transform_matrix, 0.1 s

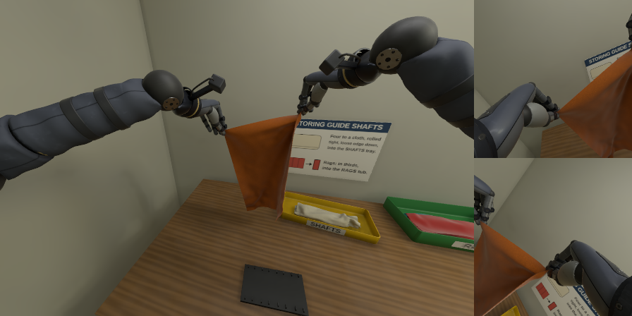R 613 -192 1331, 48 9 -87, 82 30 49, 0, tips 13 45 124, 22 52 126, 4 49 125, -12 47 122, -28 49 109. L 633 44 1267, 35 -36 -86, -90 13 -42, 0, tips 14 -43 125, 22 -50 126, 4 -47 125, -12 -47 122, -28 -49 109. Base. Head 0 25. Camera 142 0 1399, 91 0 -42, 0 -100 0
right matrix: -0.302 0.822 0.484 0.613 0.951 0.297 0.089 -0.192 -0.070 0.487 -0.871 1.331; gripper: 0.000; thumb: 0.013 0.045 0.124; index: 0.022 0.052 0.126; middle: 0.004 0.049 0.125; ring: -0.012 0.047 0.122; little: -0.028 0.049 0.109
left matrix: -0.262 -0.899 0.352 0.633 -0.925 0.130 -0.358 0.044 0.276 -0.419 -0.865 1.267; gripper: 0.000; thumb: 0.014 -0.043 0.125; index: 0.022 -0.050 0.126; middle: 0.004 -0.047 0.125; ring: -0.012 -0.047 0.122; little: -0.028 -0.049 0.109
base: 0.000 0.000 0.000
head: 0.000 0.436

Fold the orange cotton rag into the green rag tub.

right matrix: -0.353 0.809 0.470 0.619 0.933 0.345 0.106 -0.177 -0.076 0.476 -0.876 1.318; thumb: 0.017 0.058 0.118; index: 0.020 0.041 0.122; middle: 0.004 0.045 0.123; little: -0.027 0.049 0.109
left matrix: -0.236 -0.885 0.402 0.631 -0.953 0.130 -0.272 0.063 0.189 -0.447 -0.874 1.278; thumb: 0.017 -0.059 0.119; index: 0.020 -0.039 0.122; middle: 0.004 -0.044 0.124
head: 0.000 0.438
